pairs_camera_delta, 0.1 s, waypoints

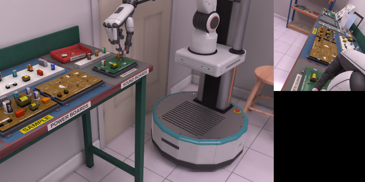R -57 -176 1314, 10 95 31, -73 28 -62, 1, tips 22 51 177, 23 82 178, 9 64 89, -15 61 80, -31 60 72. Camera 1377, 1 -88 -48

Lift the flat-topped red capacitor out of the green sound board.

position x=-2 y=+2 z=+0 rotation rx=-1.0 ry=-4.1 rz=-4.2 grip=-1 thumb thumb_x=+1 thumb_y=+10 thumb_z=-3 index index_x=+1 index_y=-9 index_z=-3 middle middle_x=+0 middle_y=+0 middle_z=+0 ring ring_x=+0 ring_y=+0 ring_z=+0 little little_x=+1 little_y=+0 little_z=+0
